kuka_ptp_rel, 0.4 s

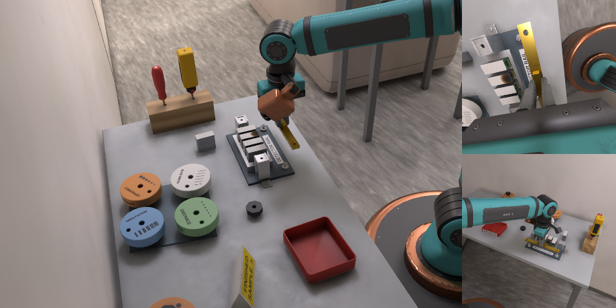R joints 48 -9 112 0 78 -119, 391 -371 934, 0 0 -100, -94 33 0, 11. Camera 1033 424 1672, -40 -66 -63, -81 57 -9

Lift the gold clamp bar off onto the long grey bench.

PTP_REL {A1 0.37, A2 0.67, A3 5.07, A4 0.13, A5 -5.88, A6 -0.43}
GRIP(0.0)
